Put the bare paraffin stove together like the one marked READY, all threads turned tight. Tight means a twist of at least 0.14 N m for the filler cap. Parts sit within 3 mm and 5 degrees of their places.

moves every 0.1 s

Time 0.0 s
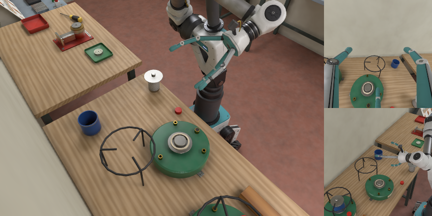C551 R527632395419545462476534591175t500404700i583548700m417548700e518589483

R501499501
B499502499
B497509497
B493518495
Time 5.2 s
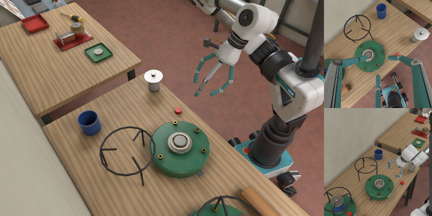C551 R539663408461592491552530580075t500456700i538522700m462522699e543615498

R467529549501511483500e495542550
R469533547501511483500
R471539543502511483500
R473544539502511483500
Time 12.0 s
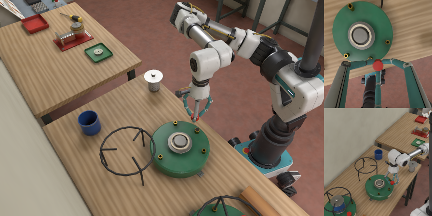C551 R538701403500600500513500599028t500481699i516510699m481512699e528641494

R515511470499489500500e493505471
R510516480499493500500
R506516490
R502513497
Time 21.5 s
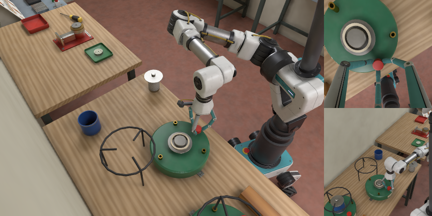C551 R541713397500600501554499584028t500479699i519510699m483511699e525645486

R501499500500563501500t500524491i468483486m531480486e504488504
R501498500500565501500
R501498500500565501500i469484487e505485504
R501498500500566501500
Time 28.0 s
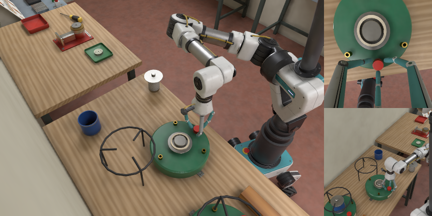C551 R541714397500600500502500600042t500473700i524514699m476514699e524649486

R501499500500515500500t500509500i493496500m507496500
R501498500500528500500t500512500i490494500m510494500
R502499499500540500500t500506500i490494500m510494500e502493503
R501499500500552500500t500506497i493496497m506496497
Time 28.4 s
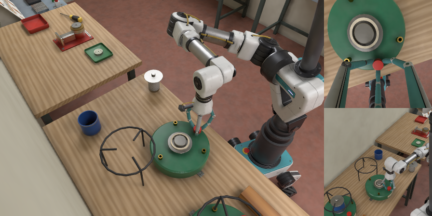C551 R541714397500600500529500596029t500479701i519511701m482511700e525647486

R501500500500560501500t500515494i481490492m517489492e504487503
R501500500500564501500t500524490i471484486m527483486
R501499499500565501500t500524491
R502499500500565500500m527483487e504488504
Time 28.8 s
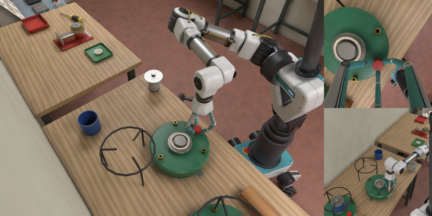C551 R541714397500600500580500559027t500480699i517510699m483510699e526643487

R501498500500566500500
R502498500500566500500t500516495i480489492m518488492e506484501
R502498500500566500500t500518494i478488491m521487491
R502498500500566500500t500516495i481489492m519488492e506485502
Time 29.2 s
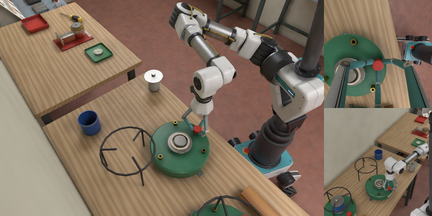C551 R541714397500600500597500476027t500480699i517510699m483510699e528637487

R502498500500566501500t500518494i479487491m522487491
R502498499500566501500t500520493i476485489m525485489e506485500
R502498499500565501500t500522492i473483487m528483487
R502498500500565500500e507484500
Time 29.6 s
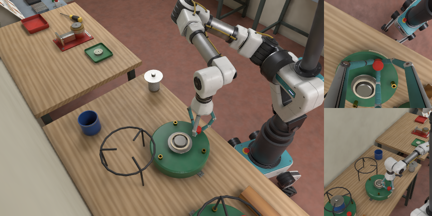C551 R541714397500600500551501414027t500480698i517510699m483510699e530632487

R502498500500566500500t500515495i481489492m519488492
R501498500500566500500e509481500
R502498499500566501500t500517495i478487491m522486491
R502498499500566501500t500520493i475485489m525484489
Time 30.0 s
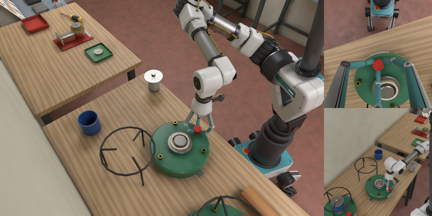C551 R541714397500600500485500401027t500480698i517511699m483511699e533625486

R502498499500566501500t500514495i481488492m518487492e509483499
R501498500500566500500t500516495i480488492m520487492
R501498499500566500500t500514496i481488493m518487493e511481498
R501498500500566500500i481488492
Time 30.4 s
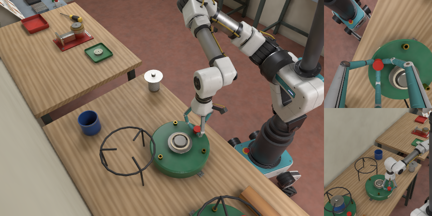C551 R541715397500600501419500441027t500480698i517510699m483510699e536619485

R502498500500565501500e513479496
R502498500500565501500
R502498499500565501500t500516495i479488492m520487492e515478494
R502498499500566500500t500519494i476486490m523485490
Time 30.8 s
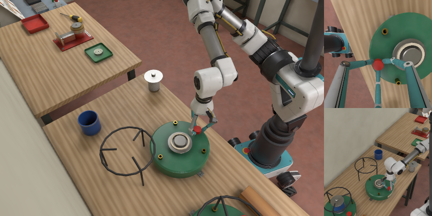C551 R541715397500600501403500524027t500480698i518510699m483510699e541611483

R501498499500563500500t500521493i472484488m525483488e517478493
R501498500500544500500t500522492i471484487m527482487
R501498500500523501500
hold
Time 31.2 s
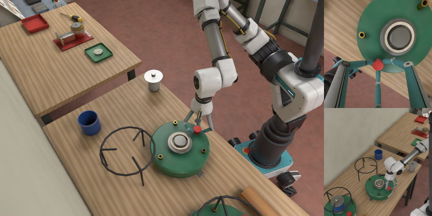C551 R541715397500600500432500573027t500480698i518510699m483510698e546605481

hold
hold
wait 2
R501498500500493500500t500511497i485492495m514491495
R501498500500485500500t500501500i500500501m500500501
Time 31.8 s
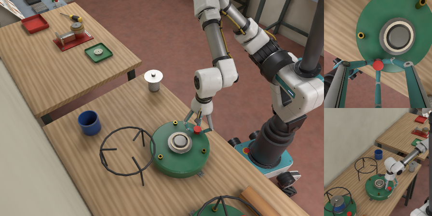C551 R541715397500600500433499574027t500480698i517510699m483510698e546605481

R501498500500472500500t500499500i501500500m499501500
R502498500500460500500t500499500i502500500
R502499499500449500500t500499499i502500499m499501499e485520507
R501499499500441500500t500498499i502500499m499502499
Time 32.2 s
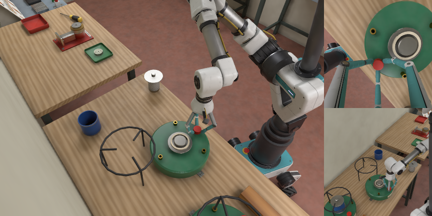C551 R541714397500600500408500539032t500478699i520512699m481511699e542610483

R501499499500437500500t500497500i502501500m497502500e485522506
R501499500501436500500i502502500
R501499500501436500500t500498501i502502501m497501501
R502499499501435500500t500498501e487522504
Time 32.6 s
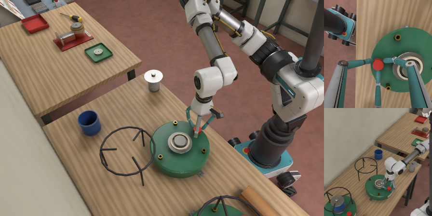C551 R541714397499600500406500465038t500475699i522513699m478513699e537617485

R501499499500435499500i502501501
R501499500500435499500t500498500i501500500m499501500e489521505
R501499500500436500500t500499500
R502499499500436500500
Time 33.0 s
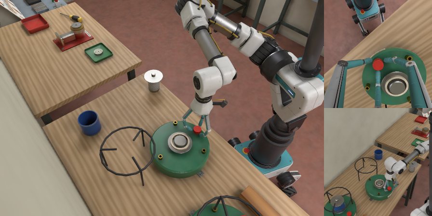C551 R541714397500600500449500414042t500472699i524514700m476514699e533624487

R502500499500435500500e491519501
R501500499501435500500
R501499499500435500500
R502498500500435500500e493519501
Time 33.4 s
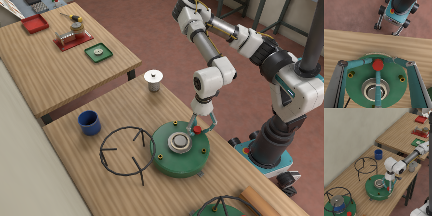C551 R541715397500600500533500406042t500472699i524514699m476514699e530631487

R501498500500435500500
R501499500500436500500e495515500
R501499499500436500500
R501499499500436500500
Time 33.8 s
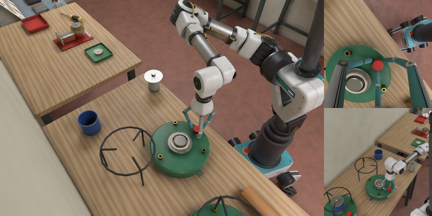C551 R541714397500600500590500456042t500472699i524514699m476514699e528636487

R501499499500435500500e494518502
R501499500500435500500
R502499500500435500500e496514501
R502499500500435500500
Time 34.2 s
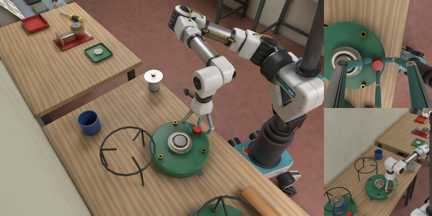C551 R541714397500600500595500531042t500472699i524514699m476514699e526642487

R501499499500435500500
R501499499500439500500e496515500
R501499499500457500500
hold
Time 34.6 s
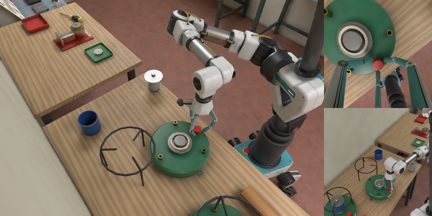C551 R541714397500600500552500586042t500472699i524514699m476514699e525646487

R502499500500493501500
hold
hold
R501499499500507500500t500502500i498499500m502499500
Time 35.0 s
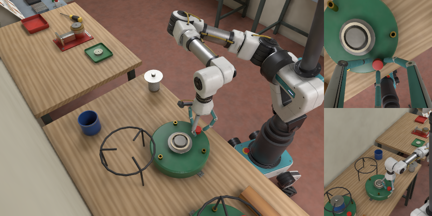C551 R541714397500600500546500589042t500472699i524514699m476514699e525646487

R501499499500515500500t500508500i493496500m507496500
R501499499500529500500t500512500i490494500m510494500
R501499499500540500500t500511500i490494500m510494500e503491502
R501499500500549500500t500506497i491496496m507495497
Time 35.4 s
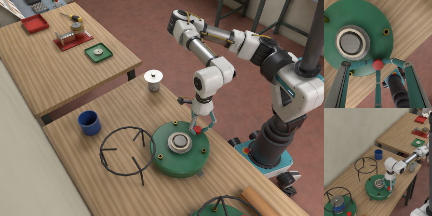C551 R541714397500600500569500572029t500479700i519510701m483511700e525645487

R501499500500554500500t500516492i477488489m520487490
R501500500500557500500t500527487i464481481m533479482e504489503
R501498500500558500500t500528489i465481483m533480483
R502498500500558501500t500524492i469483486m529482486
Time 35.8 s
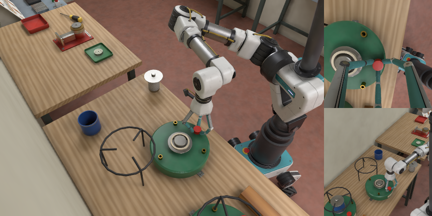C551 R541715397500600500599500515026t500480698i517510698m483510698e527640487

R502498500500558501500t500520493i473485488m526484488e504489502
R502498500500558501500t500518495i476487490m523486490
R502498500500557500500t500521493i473485488m526483488e506485501
R501498500500551500500t500518494i476487490m523486490
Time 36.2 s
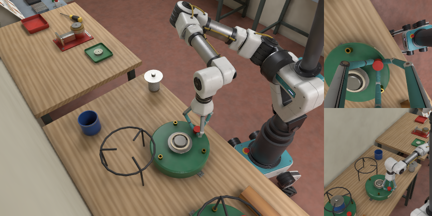C551 R541715397500600500590500456027t500480698i517510699m483510699e528636487

R501498500500545500500t500521493i473485488m527484488
R501498500500540500500t500524492i469482486m530482486
R502498500500539500500t500527490i466480483m533479483
R502498500500538500500e504490500
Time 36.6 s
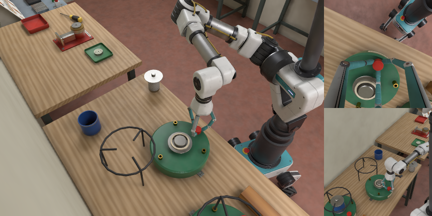C551 R541715397500600500549500413026t500480698i517510699m483510699e530633488

R502498499501538500500
R502498499501538500500
R502498500500537500500
R502497500500530501500
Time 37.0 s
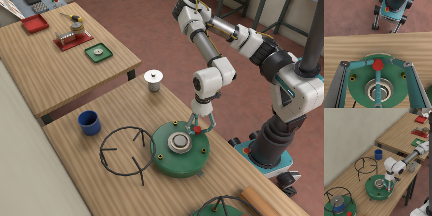C551 R541715397500600500505500400026t500480698i517510698m483510698e531629487

R502497500500521501500
R502498499500515500500e503494500
R502498500500513500500
R502497500500513500500
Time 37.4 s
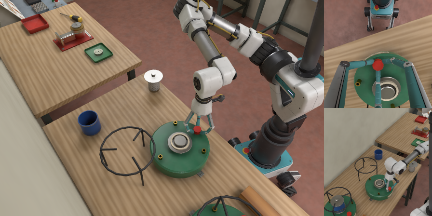C551 R541715397500600500484500401026t500480698i517510698m483510698e532627487

R502497500501513500500
R501497500500512500500
R502498500500512500500
R502498500500512500500
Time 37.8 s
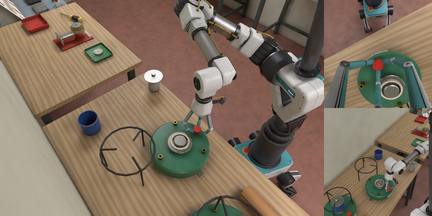C551 R541715397500600500469500405026t500480698i517510699m483510698e533626487

R502498499500513500500
R502497499501513500500
R502497500500514500500
R502498500500521500500
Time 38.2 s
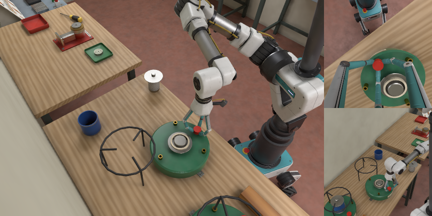C551 R541715397500600500453500412026t500480698i517510698m483510698e533625486

R502498500500529500500e505491500
R502497500501535500500t500525491i465481483m533478483
R502497499501535500500
R502497500500526501500
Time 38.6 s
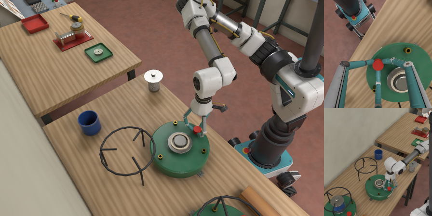C551 R541715397500600500424500434026t500481698i517510699m484511698e535621486

hold
hold
hold
R502497499i463483483m531476483
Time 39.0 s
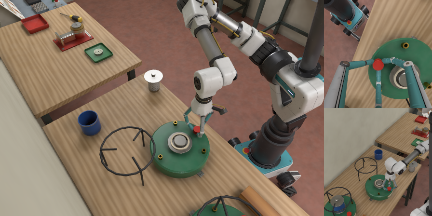C551 R541715397499600500417500444026t500481698i518509699m484512698e536620486

hold
R502497499500503500500
R502497499500506500500
R502497499500509500500
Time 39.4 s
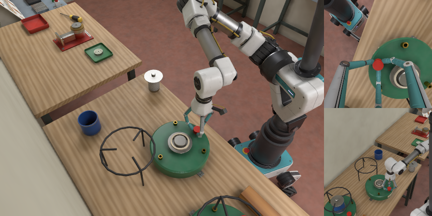C551 R541715397500600500416500446026t500480698i518509699m484511698e536620486

R502497499500511500500i463484483m531475483
R502497499500512500500
R502497499500512500500
R502497499501513500500
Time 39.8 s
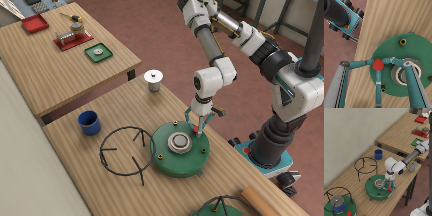C551 R541715397500600500410500456026t500480698i518509699m484511698e536619486

R502497499500513500500i462485482m530474482
R502497499500512500500e502497500
R502497499500510500500
R502497499500508500500m529473483
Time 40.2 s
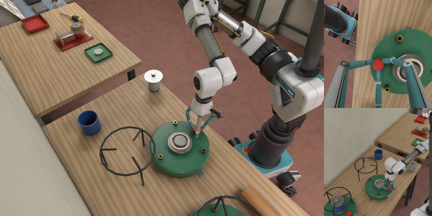C551 R541715397500600500405500469026t500480698i518508698m485512698e537618485

R502497499500508500500
R502497499500508500500i461486483m529472483
R502499500500500500500
hold
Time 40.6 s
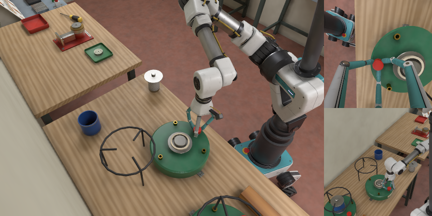C551 R541715397500600500403500477026t500480698i518508699m484512698e537617485

Ri460488482
hold
hold
R501496499t500521493i467487486m526475486
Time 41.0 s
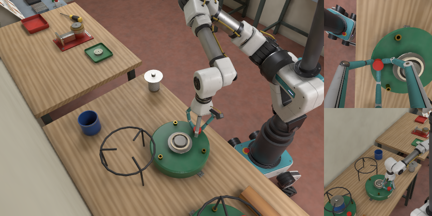C551 R541715397500600500404500474026t500481698i518509698m484511698e537618485

R501493499t500509498i485495496m511489496
R502486499t500499500i500501500m499500500
R501478500i501501500m499501500
R497467500500501501500t500499499i501501499m499501499
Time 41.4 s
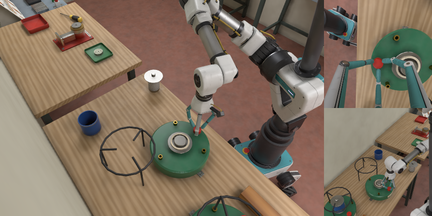C551 R541710397500600500403500474029t500479698i519510699m483512699e538617486

R490463501499502502500t500498500i502501500m498501500e509490510
R477462502498504504500t500490501i508505500m491504500e510490514
R464463504496507507500t500484502i513508501m486506501
R454468506494510510500t500481502i516510501m484508501
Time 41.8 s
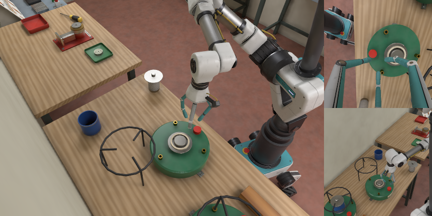C551 R534699398496600498403495478048t500469699i527514699m474516699e541613490

R449474507492513512500t500481501i516510501m484509501
R448480507491514513500t500482500i515509500m484509500
R448484507490515513500t500483500i515509500m484509500e505504523
R447487507490515513500t500483500i515509500m484509500e504505521
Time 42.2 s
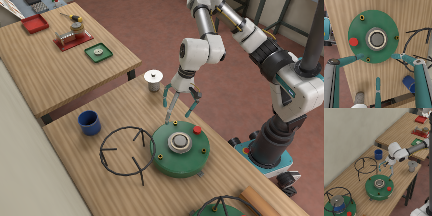C551 R512691400479597489402478498102t500441700i549528700m451529700e543614498

R446489507489516512500t500483500i515509500m485508500
R444490507489516511500t500488500i512507500m488506500
R442492507489516510500i507504499
R440494507490516507500e494514508
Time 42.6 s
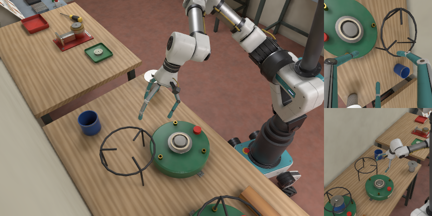C551 R491688403464592482407468520133t500427700i563536700m437536700e544617504

R439495506490516505500e493512502
R438496506492516502500e491510494
R437497506493516500500e488510487
R437499506495516498500
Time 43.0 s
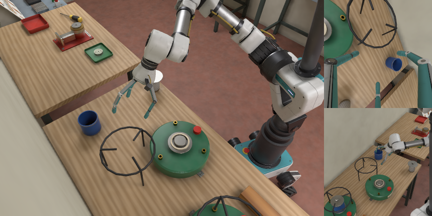C551 R469687406460589481414470540133t500427700i564537699m437536700e541620502

R437500505496516496500
R437502505498517494500
R437503505498517494500e480514456
R438506504499516494500e481517450
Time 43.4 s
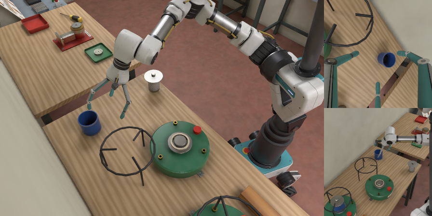C551 R446688408463592486421478558133t500427700i564537699m437536700e534624491

R439508505499514495500e481521446
R443512505499512496500e482527445
R449515505500509497500e485530444
R461518504500506499500
